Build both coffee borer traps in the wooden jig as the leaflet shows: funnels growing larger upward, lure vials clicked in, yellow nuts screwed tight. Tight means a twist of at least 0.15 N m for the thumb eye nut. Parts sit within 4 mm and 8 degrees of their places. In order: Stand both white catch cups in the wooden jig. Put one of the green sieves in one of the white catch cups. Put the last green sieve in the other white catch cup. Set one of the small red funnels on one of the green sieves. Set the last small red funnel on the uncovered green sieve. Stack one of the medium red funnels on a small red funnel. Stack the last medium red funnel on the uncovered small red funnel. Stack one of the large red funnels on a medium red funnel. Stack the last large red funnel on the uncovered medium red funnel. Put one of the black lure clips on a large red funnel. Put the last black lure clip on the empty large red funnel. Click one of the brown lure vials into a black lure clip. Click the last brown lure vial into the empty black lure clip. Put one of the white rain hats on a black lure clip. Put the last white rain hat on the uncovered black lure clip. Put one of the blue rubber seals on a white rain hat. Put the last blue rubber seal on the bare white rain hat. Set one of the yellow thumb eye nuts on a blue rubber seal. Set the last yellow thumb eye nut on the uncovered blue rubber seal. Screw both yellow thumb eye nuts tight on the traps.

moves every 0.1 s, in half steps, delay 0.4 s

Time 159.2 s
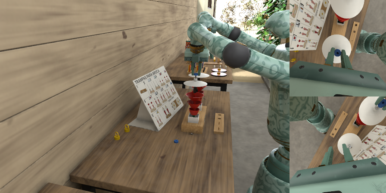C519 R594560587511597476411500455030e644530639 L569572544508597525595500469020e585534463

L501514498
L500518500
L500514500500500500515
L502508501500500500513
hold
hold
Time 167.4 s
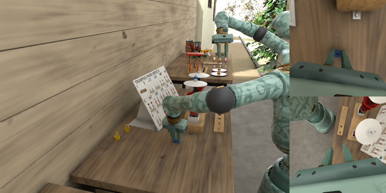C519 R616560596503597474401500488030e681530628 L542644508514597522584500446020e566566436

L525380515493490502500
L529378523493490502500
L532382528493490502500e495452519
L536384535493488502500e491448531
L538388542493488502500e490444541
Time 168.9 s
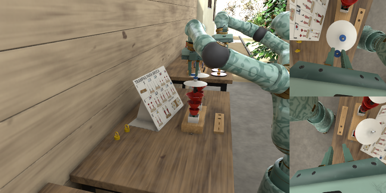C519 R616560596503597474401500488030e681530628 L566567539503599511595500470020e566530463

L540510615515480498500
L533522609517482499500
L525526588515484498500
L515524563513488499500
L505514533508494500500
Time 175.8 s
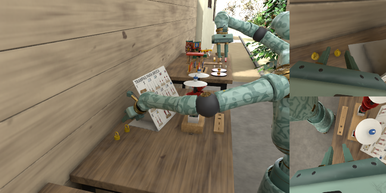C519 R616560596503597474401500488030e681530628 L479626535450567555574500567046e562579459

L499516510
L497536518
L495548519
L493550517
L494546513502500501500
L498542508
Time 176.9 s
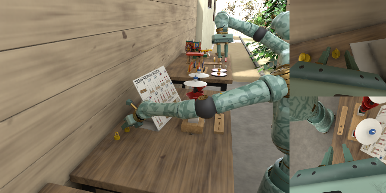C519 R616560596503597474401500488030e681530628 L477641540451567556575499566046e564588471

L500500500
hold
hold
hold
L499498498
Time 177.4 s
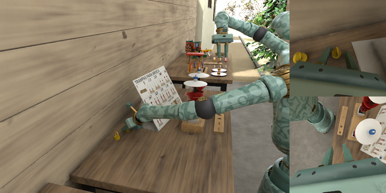C519 R616560596503597474401500488030e681530628 L477643541450566556575500567046e564588473

L497498495500500500477
L497498497
hold
hold
hold
hold
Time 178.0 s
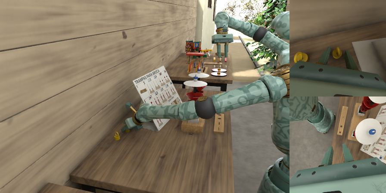C519 R616560596503597474401500488030e681530628 L476643540450566556575500567026e564588474

L500474500
L502448499501500502500
L513420491505504505500
L528406483509510507500
L541394479512516510500
L553392482516518511500
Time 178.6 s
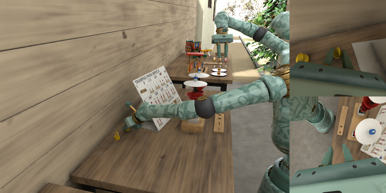C519 R616560596503596474401500488030e681530628 L476638540450566556574500567026e563586471

L562392488516522509500
L567394498514524508500
L574398511512526508500
L579404520513528506500
L584412532510528503500
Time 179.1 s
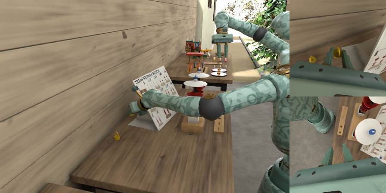C519 R616560596503596474401500488030e681530628 L487612536453556568582500557026e564577446

L587420544506528502500
L592430555502528499500
L595438562501526498500
L595448567496524499500
L597456569494524498500
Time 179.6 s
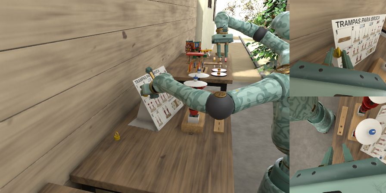C519 R616560596503596474401500488030e681530628 L508589542467547582593501537026e566571437

L598462572490522497500e482476549
L601468570488520497500e482472555
L602470566488518499500
L605472561488518499500
L609472554488516499500
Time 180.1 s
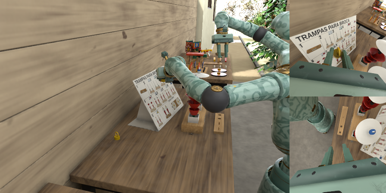C519 R616560596503597474401500488030e681530628 L533577559486551585599500516026e563567445

L611474548488516499500
L612472538488514499500
L608470529488512499500
L591474517492510500500
L566480510494506500500
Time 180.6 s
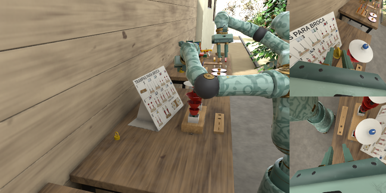C519 R616560596503597474401500488030e681530628 L560570574499561579600500501026e559560461

L534490504
L513494499500502500500
hold
hold
L500500500
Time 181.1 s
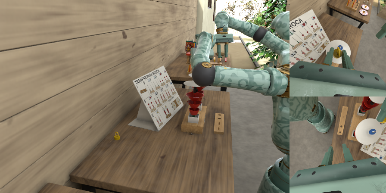C519 R616560596503597474401500488030e681530628 L580565578504567574600500495026e560553471

hold
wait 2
L507502519
L510506538
L512508545
L509508536
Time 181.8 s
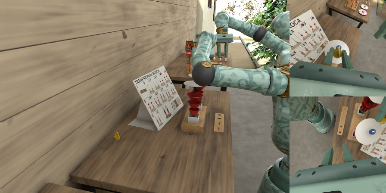C519 R616560596503597474401500488030e681530628 L580565578505566575600500494026e560553471

L507508521
L504508509
L501508502
L500510500
L501512498
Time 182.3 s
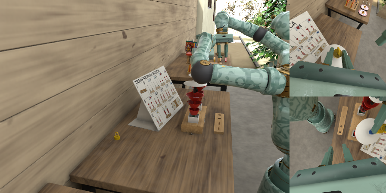C519 R616560596503597474401500488030e681530628 L582567587505566575600500494026e560553480

L501510498
L502506499
hold
hold
L500498500
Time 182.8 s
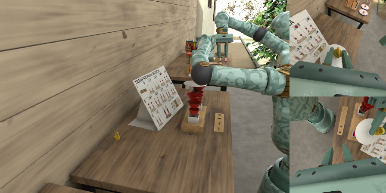C519 R616560596503597474401500488030e681530628 L582570587505566575600500494026e560555480

hold
L501504498
L502508499
hold
hold
hold
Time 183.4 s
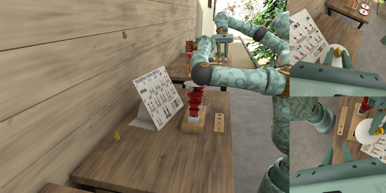C519 R616560596503597474401500488030e681530628 L582571587505566575600500494026e560555480

L500500500500500500514
hold
hold
hold
hold
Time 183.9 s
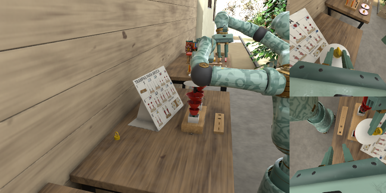C519 R616560596503597474401500488030e681530628 L582571587505566575600500494039e560556480

hold
L499482481
L498466462
L498454449
L496456449
L484468454498498499500e500480456
L465488457498494499500
L435506452500486500500
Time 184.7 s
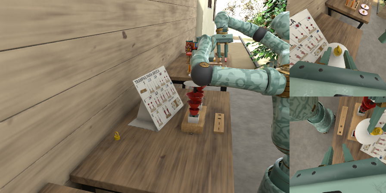C519 R616560596503596474401500488030e681530628 L582567583505566575600500494040e560553474

L411522446500480500506
L396534441498476499500
L394540441498474499500
L394546441498472499500
L398550442498472501500
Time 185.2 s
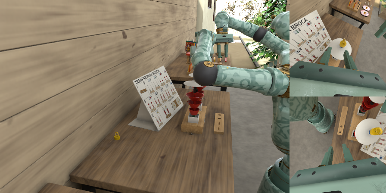C519 R616560596503596474401500488030e681530628 L572563570499566575600500501040e560553461

L398554442498470501500
L397556444499470502500
L401560445500468500500
L404564444498466499500e510516472
L406566444498466501500e508514479
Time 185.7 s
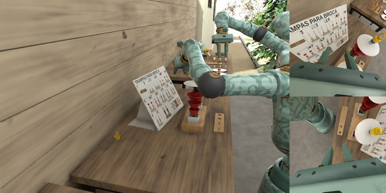C519 R616560596503597474401500488030e681530628 L544575555482567572597500524046e562560446

L407568447498466501500e506518487
L407572447500464500500e504524493
L408574449500464500500e502524501
L410574450499462502500e497522512
L412574452499460502500
